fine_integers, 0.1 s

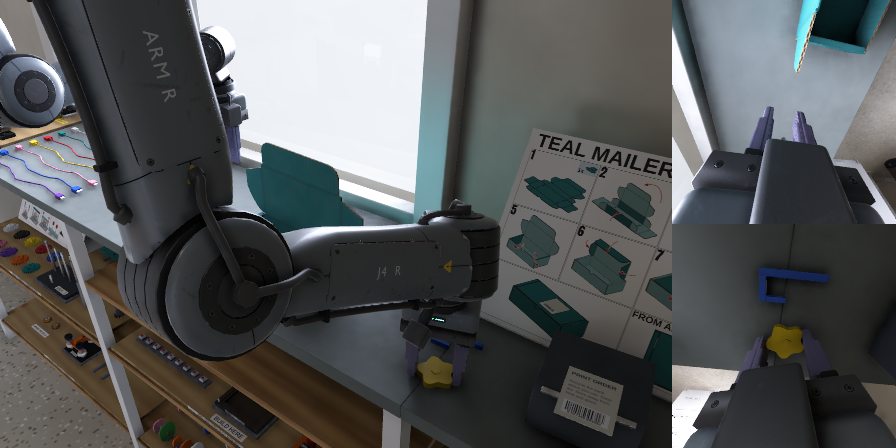R 333 -362 15, 0 0 -100, 34 -94 0, 50. L 451 181 140, 0 0 -100, -100 6 0, 30. Base. Camera -153 -593 565, 66 54 -52, 63 -78 -2
33318,-36217,1467,30913,5488,-48,5001,45098,18090,14006,-21531,22821,11,2990,0,0,0

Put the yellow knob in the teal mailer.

33320,-36076,3067,30924,5468,-30,4272,45098,18086,14006,-21532,22822,10,2990,1,4,0
